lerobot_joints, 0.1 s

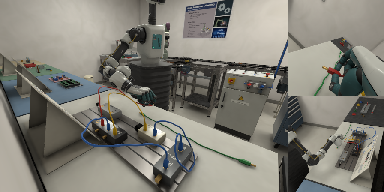R joints 3 44 103 82 -44 -42, 511 -318 76, 41 27 -87, 69 54 49, 1, tips 18 36 106, 18 58 109, 6 46 62, -10 43 56, -22 42 50. Torso joints 434. Base. Camera 1033 -638 385, -81 44 -38, 47 88 0
{"j1.pos": 2.8, "j2.pos": 44.4, "j3.pos": 102.7, "j4.pos": 82.0, "j5.pos": -43.9, "j6.pos": -42.0, "grip.pos": 1, "thumb_x.pos": 18.1, "thumb_y.pos": 35.7, "thumb_z.pos": 106.2, "index_x.pos": 18.2, "index_y.pos": 57.8, "index_z.pos": 108.6, "middle_x.pos": 6.2, "middle_y.pos": 45.6, "middle_z.pos": 62.3, "ring_x.pos": -10.0, "ring_y.pos": 43.0, "ring_z.pos": 55.6, "little_x.pos": -21.9, "little_y.pos": 42.5, "little_z.pos": 50.4, "t1.pos": 434.0, "forward.pos": 0.0, "left.pos": 0.0, "turn_left.pos": 0.0}

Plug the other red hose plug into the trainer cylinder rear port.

{"j1.pos": 2.9, "j2.pos": 49.0, "j3.pos": 100.9, "j4.pos": 91.7, "j5.pos": -47.0, "j6.pos": -56.2, "grip.pos": 0, "thumb_x.pos": 19.1, "thumb_y.pos": 46.8, "thumb_z.pos": 100.2, "index_x.pos": 21.2, "index_y.pos": 44.8, "index_z.pos": 100.6, "middle_x.pos": 6.2, "middle_y.pos": 45.6, "middle_z.pos": 61.6, "ring_x.pos": -10.8, "ring_y.pos": 43.7, "ring_z.pos": 54.8, "little_x.pos": -21.8, "little_y.pos": 42.4, "little_z.pos": 49.7, "t1.pos": 434.0, "forward.pos": 0.3, "left.pos": 0.0, "turn_left.pos": 0.0}
